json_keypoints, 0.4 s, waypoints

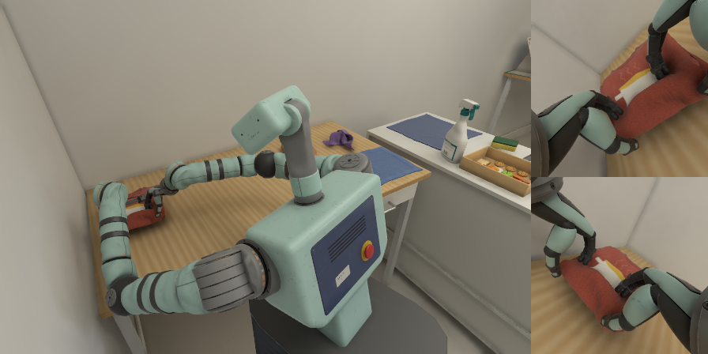R 668 145 842, 4 37 -93, 100 4 6, 43, tips 13 11 104, 18 67 105, 3 68 105. L 685 250 842, 0 0 -100, -100 7 0, 46, tips 13 -10 104, 17 -69 105, 3 -69 105. Base. Camera -232 445 1523, 61 -58 -55, -71 -71 -4
{"right": {"points": [663.1, 99.6, 953.3, 636.2, 143.4, 840.4, 699.4, 145.9, 844.0], "thumb": [12.5, 11.4, 104.3], "index": [17.7, 67.1, 105.4], "middle": [3.1, 67.6, 104.6]}, "left": {"points": [685.1, 249.8, 961.9, 652.4, 252.4, 841.8, 718.0, 247.6, 841.9], "thumb": [12.6, -10.4, 104.4], "index": [17.5, -68.9, 104.7], "middle": [3.3, -68.8, 105.3]}, "base": [0.0, 0.0, 0.000]}

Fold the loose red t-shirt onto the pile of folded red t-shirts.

{"right": {"points": [666.1, 100.7, 950.4, 645.7, 144.6, 837.7, 695.6, 146.6, 840.6], "thumb": [12.6, 17.6, 104.4], "index": [17.7, 58.7, 105.5], "middle": [3.3, 60.9, 105.0]}, "left": {"points": [688.2, 249.4, 961.0, 663.3, 251.7, 840.8, 715.1, 248.0, 841.2], "thumb": [12.7, -17.6, 104.6], "index": [17.5, -61.2, 105.5], "middle": [3.2, -60.8, 105.3]}}
